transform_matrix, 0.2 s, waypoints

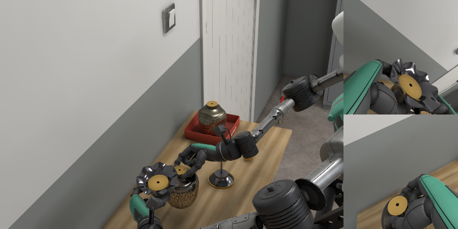R 532 162 186, 50 65 -57, 78 -62 -2, 23, tips 14 20 124, 15 73 126, 6 44 66, -9 40 58, -21 39 53. L 520 329 250, -9 -98 -17, -100 9 0, 39, tips 15 -19 124, 23 -71 126, 7 -74 125, -10 -43 56, -22 -42 51. Base. Camera 37 1178 1094, 38 -76 -53, -90 -42 -5
right matrix: 0.368 0.781 0.505 0.532 0.437 -0.625 0.647 0.162 0.821 -0.018 -0.571 0.186; gripper: 0.023; thumb: 0.014 0.020 0.124; index: 0.015 0.073 0.126; middle: 0.006 0.044 0.066; ring: -0.009 0.040 0.058; little: -0.021 0.039 0.053
left matrix: -0.019 -0.996 -0.089 0.520 -0.164 0.091 -0.982 0.329 0.986 -0.004 -0.165 0.250; gripper: 0.039; thumb: 0.015 -0.019 0.124; index: 0.023 -0.071 0.126; middle: 0.007 -0.074 0.125; ring: -0.010 -0.043 0.056; little: -0.022 -0.042 0.051
base: 0.000 0.000 0.000

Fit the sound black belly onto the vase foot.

right matrix: 0.367 0.782 0.504 0.529 0.438 -0.623 0.648 0.151 0.821 -0.017 -0.571 0.286; gripper: 0.009; thumb: 0.017 0.043 0.118; index: 0.018 0.050 0.120; middle: 0.006 0.045 0.063; ring: -0.009 0.041 0.057; little: -0.021 0.040 0.052
left matrix: -0.016 -0.997 -0.076 0.520 -0.171 0.078 -0.982 0.329 0.985 -0.002 -0.172 0.251; gripper: 0.025; thumb: 0.018 -0.048 0.116; index: 0.022 -0.059 0.123; middle: 0.007 -0.059 0.121; ring: -0.011 -0.043 0.056; little: -0.021 -0.041 0.051
